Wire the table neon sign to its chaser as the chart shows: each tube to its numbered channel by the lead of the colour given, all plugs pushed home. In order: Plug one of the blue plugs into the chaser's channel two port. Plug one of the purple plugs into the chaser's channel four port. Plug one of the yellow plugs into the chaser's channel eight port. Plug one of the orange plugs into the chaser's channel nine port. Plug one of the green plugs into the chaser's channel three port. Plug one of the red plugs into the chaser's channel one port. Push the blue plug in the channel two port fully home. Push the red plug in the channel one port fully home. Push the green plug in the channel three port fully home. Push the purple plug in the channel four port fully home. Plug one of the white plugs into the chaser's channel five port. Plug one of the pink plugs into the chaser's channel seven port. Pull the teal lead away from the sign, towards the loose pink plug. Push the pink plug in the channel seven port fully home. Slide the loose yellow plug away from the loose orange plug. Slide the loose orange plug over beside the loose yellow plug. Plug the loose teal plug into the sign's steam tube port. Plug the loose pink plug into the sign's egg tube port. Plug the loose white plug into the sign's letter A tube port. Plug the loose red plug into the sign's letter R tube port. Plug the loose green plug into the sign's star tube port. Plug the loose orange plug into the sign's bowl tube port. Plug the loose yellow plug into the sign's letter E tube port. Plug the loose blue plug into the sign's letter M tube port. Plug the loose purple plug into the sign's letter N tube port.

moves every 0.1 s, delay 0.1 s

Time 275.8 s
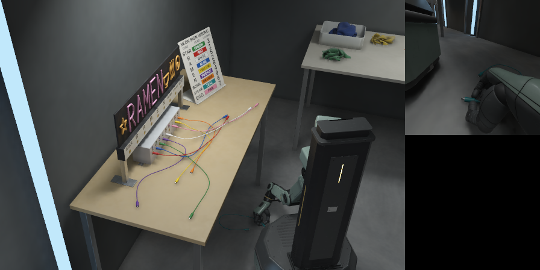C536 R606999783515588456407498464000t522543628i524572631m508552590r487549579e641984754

Rt500498502
hold
Rt500500501i500498500
Rt501503501i501495500
Ri500498500
Rt501500500i500499499
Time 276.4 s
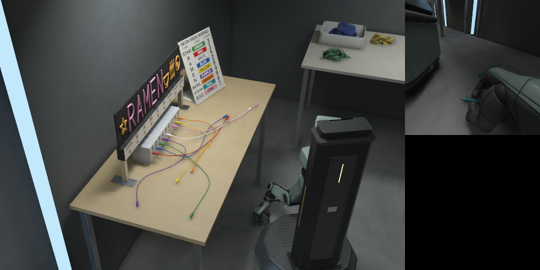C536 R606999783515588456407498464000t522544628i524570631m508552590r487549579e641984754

Rt501503498i501497498m500500498r500500498
Rt501505497i501494497m500499496r500500496
R500502498t501506497i501494497
Rt501506497i501494497m500500496r500500496
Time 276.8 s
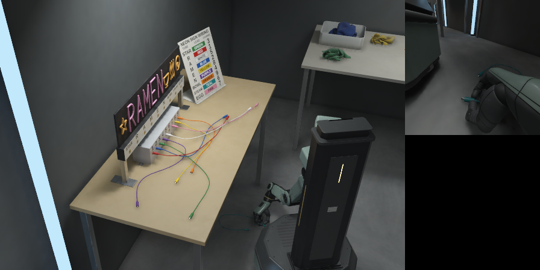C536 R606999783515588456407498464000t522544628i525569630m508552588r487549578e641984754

Rm500500496r500500497
Rt501506498m500500496r500500497
Rm500500496r500501497
Rt501508497i501493497m500500496r500501497
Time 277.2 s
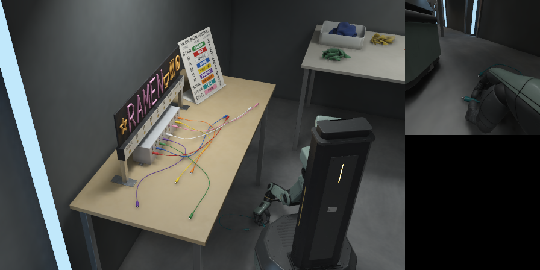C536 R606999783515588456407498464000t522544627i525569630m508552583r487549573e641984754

R500499499t501509496i501492496m500500496r500501497
R500497499r500501497
R499491501t501508497i501492497m500501498
R500485502500501500500t501505498i501495498m500501498r500501498
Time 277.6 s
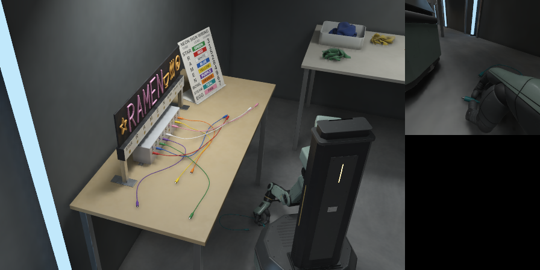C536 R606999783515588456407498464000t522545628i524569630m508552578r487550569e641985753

R502480506501504501500t501504498i501496498m500501498r500502499
R505475511502506501500t501505498i501495498m500501499
R508469515503510501500t500506497i501494497
R510465520504514502500t500507497i501493497
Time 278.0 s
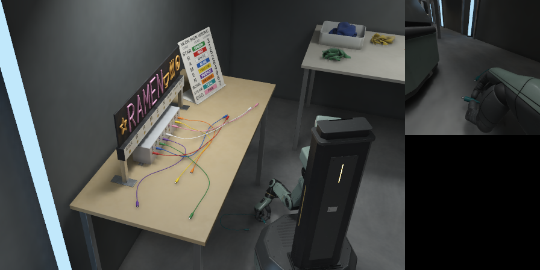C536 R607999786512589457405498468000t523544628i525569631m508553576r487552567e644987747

R511463522505516502500t501508496i502492496
R512462523505516502500t501509495
R513461523505515503500t501510495i501491495
R513459522506515503500t501511495i501490495
